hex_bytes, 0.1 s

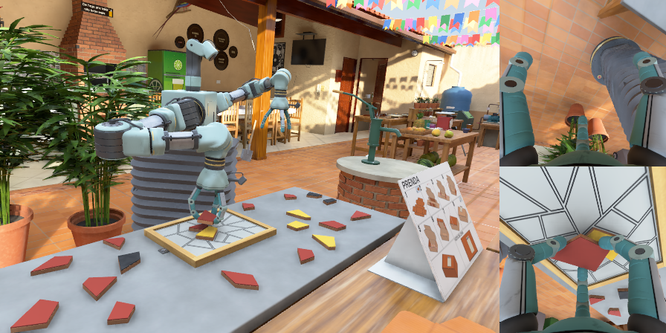R -99 393 992, -6 100 0, -28 -2 -96, 54, tips 0 -35 147, 30 18 146, -31 18 146. L 153 201 1730, 0 100 0, 19 0 -98, 142, tips 0 82 147, 71 -41 147, -71 -41 147. Base. Camera 454, 1 23 97, 100 -6 0

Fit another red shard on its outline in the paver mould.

7348CE82E7FF7F39AFB91800800800800800800800800800800800800800800800000800800800800800800800800800800800800
